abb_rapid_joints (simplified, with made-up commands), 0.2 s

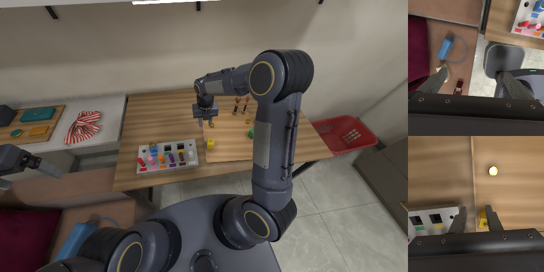R joints -21 39 -13 92 -14 54 26, 499 -135 120, 0 0 -100, -12 -99 0, 36. L joints -20 -18 -27 103 -28 91 -7, 271 384 322, 0 0 -100, 0 -100 0, 110. Torso joints 482. Camera 41 -16 705, 55 -14 -83, -24 -97 0
T_ROB_R: MoveAbsJ [-20.8,39.1,-12.9,91.9,-14.1,54.4,25.9], v10, fine, tool0;
T_ROB_R: g_MoveTo 36.1;
T_ROB_L: MoveAbsJ [-19.8,-18.3,-27.1,103.4,-28.1,90.6,-7.1], v10, fine, tool0;
T_ROB_L: g_MoveTo 110.0;
Set_torso [482.4];

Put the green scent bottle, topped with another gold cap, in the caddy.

T_ROB_R: MoveAbsJ [-9.9,36.7,-6.8,91.4,-19.3,55.5,-4.9], v300, fine, tool0;
T_ROB_L: MoveAbsJ [-19.8,-18.3,-27.0,103.4,-28.2,90.6,-7.1], v10, fine, tool0;
